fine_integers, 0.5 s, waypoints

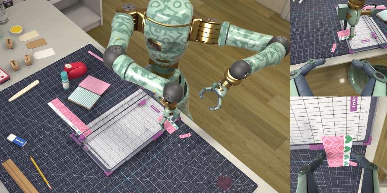R 454 76 812, 0 1 -100, -82 57 0, 44, tips 0 -28 97, 0 27 97. L 399 192 889, 46 -54 -70, -76 -64 0, 42, tips 0 27 84, 0 -26 85. Camera 1195 85 1838, -63 -9 -77, -20 98 5
45411,7621,81216,-14542,27826,95,4397,0,-2793,9661,0,2694,9697,39931,19222,88899,23894,-11124,9950,4173,0,2654,8399,0,-2609,8466

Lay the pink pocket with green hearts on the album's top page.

43392,-1636,82233,-15744,27117,135,4032,0,-2693,9649,0,2459,9690,39932,19170,88913,23898,-11129,9947,4190,0,2667,8398,0,-2631,8470
